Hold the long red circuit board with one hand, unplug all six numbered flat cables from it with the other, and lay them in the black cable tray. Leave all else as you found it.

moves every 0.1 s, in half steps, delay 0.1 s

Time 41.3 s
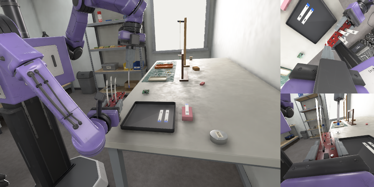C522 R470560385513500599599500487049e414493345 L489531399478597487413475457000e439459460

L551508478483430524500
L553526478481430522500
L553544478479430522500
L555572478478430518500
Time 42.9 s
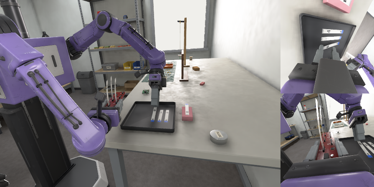C522 R470560385513500599599500487049e414493345 L510577400486582444481443420028e460483466

hold
hold
hold
L500482518500502498500
L498462532500508496500
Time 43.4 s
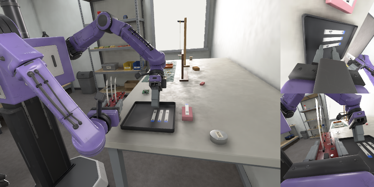C522 R470560385513500599599500487049e414493345 L510577400486582444481443420028e460483467

L482442532505524489500
L459432521512544483500
L441430507517558478500
L430432496519568474500
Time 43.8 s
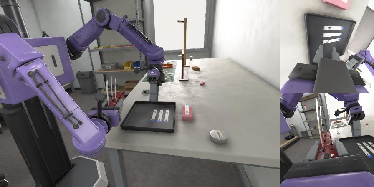C522 R470560385513500599599500487049e414493345 L509570404485584447471445421028e457477469

L426432491519572474500
L426432491519572474500
L426432491519572474500
L426434491519572472500e431444470
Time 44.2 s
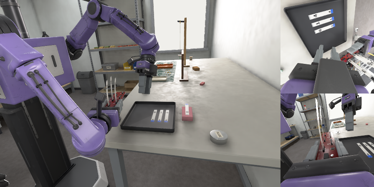C522 R470560385513500599599500487049e414493345 L497559403481591464435460435028e447465465

L427432489519574472500
L427432489519574472500
L429432490521572472500
L431432490519572472500
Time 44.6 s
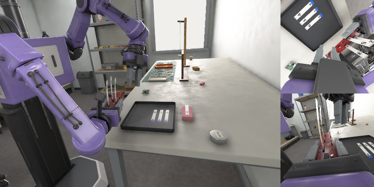C522 R470560385513500599599500487049e414493345 L486548401484597480410477462028e436457461

L431432490519572474500
L433436486519570474500
L437454469517562478500e451480486
L445476449514550482500e473496477
